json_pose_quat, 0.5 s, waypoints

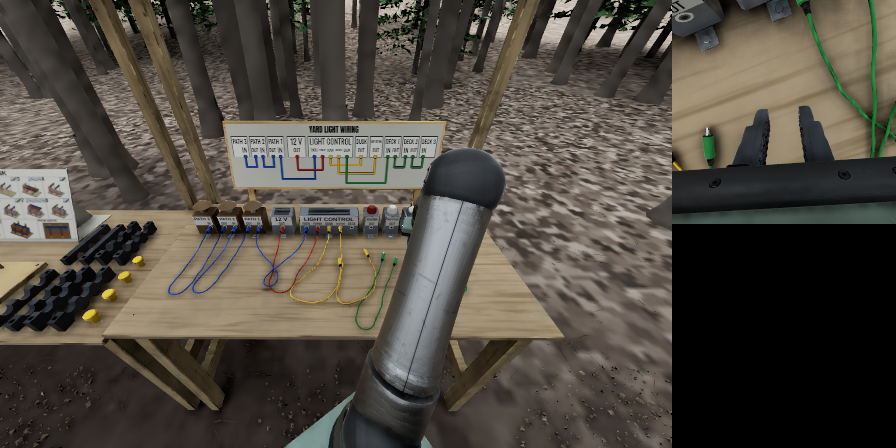R 380 -473 70, 21 -23 -95, -75 -66 0, 26. Head -33 39. Camera 5 104 665, 65 -42 -63, -54 -84 0
{"arm": {"position": [0.380, -0.473, 0.070], "rotation": [0.063, 0.899, -0.409, 0.144], "gripper": 0.026}, "head": [-0.572, 0.678]}

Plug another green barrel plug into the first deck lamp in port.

{"arm": {"position": [0.390, -0.399, 0.059], "rotation": [0.063, 0.872, -0.472, 0.114]}, "head": [-0.574, 0.678]}
